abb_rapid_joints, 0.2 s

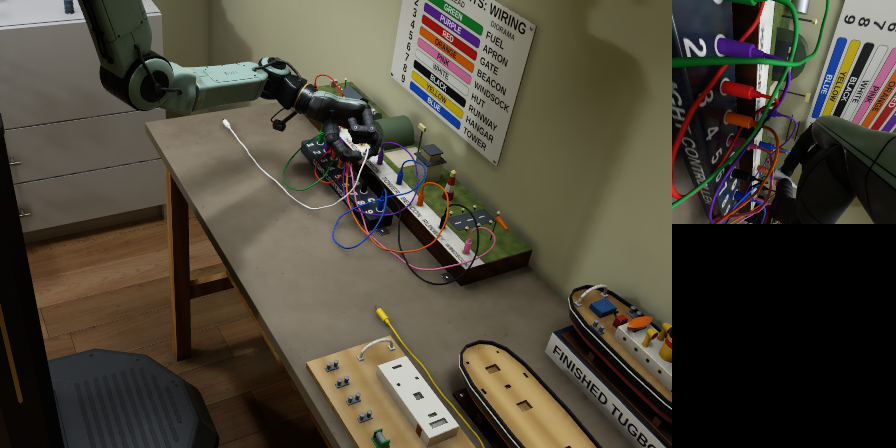R joints -22 8 71 -77 -67 25, 611 -39 105, 6 -91 -42, 100 3 9, 0, tips 22 43 127, 25 66 130, 8 54 76, -13 51 68. Torso joints 792. Base. Camera -91 -1141 916, 41 69 -60, 89 -44 10
MoveAbsJ [-21.8,8.3,70.7,-76.8,-67.1,25.0], vmax, fine, tool0;
g_MoveTo 0.0;
Set_thumb [22.5,43.4,127.4];
Set_index [24.9,66.4,130.1];
Set_middle [8.4,53.9,76.2];
Set_ring [-13.4,51.3,67.6];
Set_torso [792.1];
Set_base [0.0,0.0,0.0];

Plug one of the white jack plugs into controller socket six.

MoveAbsJ [-21.8,9.3,65.9,-78.4,-66.2,29.2], vmax, fine, tool0;
g_MoveTo 0.3;
Set_thumb [25.7,58.6,120.2];
Set_index [28.1,50.9,119.9];
Set_middle [8.4,54.0,76.1];
Set_ring [-13.4,50.9,67.8];
